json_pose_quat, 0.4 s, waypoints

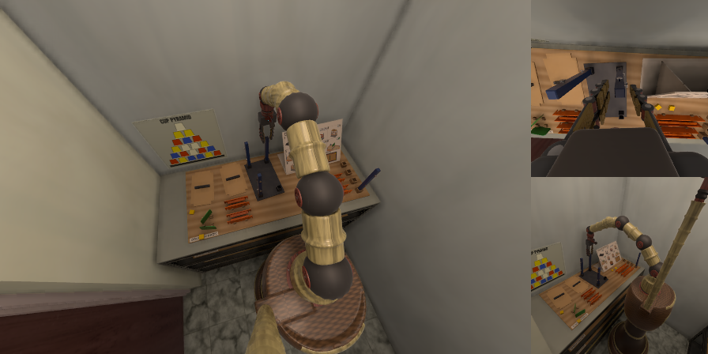R 791 -40 265, 0 1 -100, 9 -100 -1, 42. Base. Camera 50 173 1053, 51 -14 -85, -26 -96 0
{"arm": {"position": [0.791, -0.040, 0.265], "rotation": [0.004, -0.999, -0.043, 0.002], "gripper": 0.042}, "base": [0.000, 0.000, 0.000]}

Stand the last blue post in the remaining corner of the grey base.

{"arm": {"position": [0.776, -0.061, 0.324], "rotation": [0.004, -0.999, -0.043, 0.001]}}
